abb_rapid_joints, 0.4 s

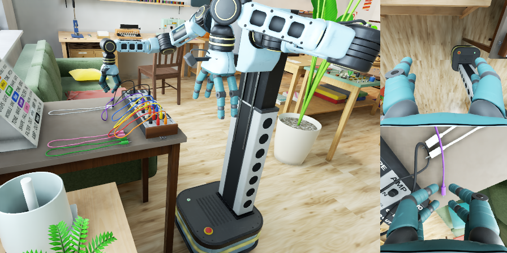R joints 31 49 -26 75 55 -91 33, 500 -424 68, 1 3 -100, 88 -47 0, 17, tips 19 -17 131, 19 17 131, -19 17 131, -19 -17 131. L joints 90 88 -77 123 -83 101 -55, 368 362 291, 0 0 -100, 0 -100 0, 112, tips 19 66 131, 19 -66 131, -19 -66 131, -19 66 131. Torso joints 758. Base. Camera 699 867 525, -42 -79 -46, -90 43 8
T_ROB_R: MoveAbsJ [31.1,48.6,-26.0,75.1,55.0,-90.7,33.3], vmax, fine, tool0;
T_ROB_R: g_MoveTo 17.4;
T_ROB_R: Set_thumb [18.7,-16.7,131.1];
T_ROB_R: Set_index [18.6,16.9,131.2];
T_ROB_R: Set_middle [-18.6,16.8,130.8];
T_ROB_R: Set_ring [-18.6,-16.6,131.2];
T_ROB_L: MoveAbsJ [90.2,88.5,-77.5,122.8,-83.1,100.6,-55.0], vmax, fine, tool0;
T_ROB_L: g_MoveTo 111.7;
T_ROB_L: Set_thumb [18.6,66.1,131.0];
T_ROB_L: Set_index [18.6,-66.1,131.0];
T_ROB_L: Set_middle [-18.6,-66.1,131.0];
T_ROB_L: Set_ring [-18.6,66.1,131.0];
Set_torso [758.4];
Set_base [0.0,0.0,0.0];

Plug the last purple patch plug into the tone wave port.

T_ROB_R: MoveAbsJ [30.8,44.3,-28.4,68.3,51.9,-85.2,31.6], vmax, fine, tool0;
T_ROB_R: Set_thumb [18.8,-16.3,130.6];
T_ROB_R: Set_index [18.6,17.8,130.9];
T_ROB_R: Set_middle [-18.6,16.9,130.8];
T_ROB_R: Set_ring [-18.6,-16.5,131.2];
Set_base [-0.1,-0.1,0.0];
